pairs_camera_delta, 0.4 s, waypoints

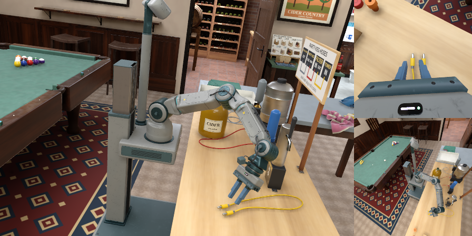R 225 313 1187, -53 84 9, -48 -39 78, 31. Base. Camera 797, 11 -91 -39

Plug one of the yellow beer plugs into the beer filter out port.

position x=-1 y=+14 z=-1 rotation rx=-0.6 ry=+1.3 rz=+0.4 | base forward=+0 left=+0 turn_left=+0.0
